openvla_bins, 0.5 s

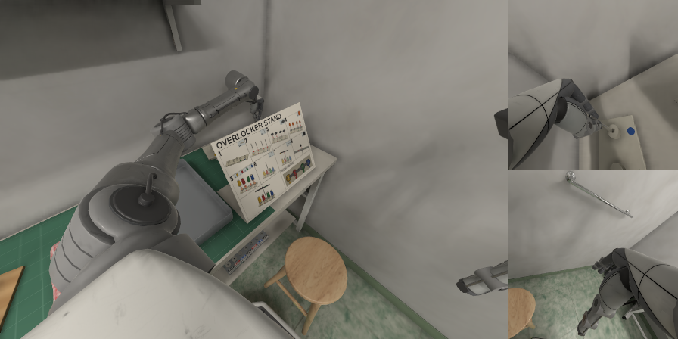R 311 131 194, 0 71 70, 99 7 -8, 104, tips 9 -10 133, 25 112 135, 7 113 135, -11 113 131. L 15 -270 889, 3 69 73, -61 59 -53, 0, tips 17 -40 134, 17 -60 135, 7 -49 68, -11 -47 60. Base. Camera 552, 0 -71 -70

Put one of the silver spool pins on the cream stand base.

128 128 128 128 128 128 255 128 128 128 128 128 128 128 128 128 128 128 128 128 134 134 128 128 128 0 128 128 129 128 128 128 128 128 128 128 128 128 128 128 128
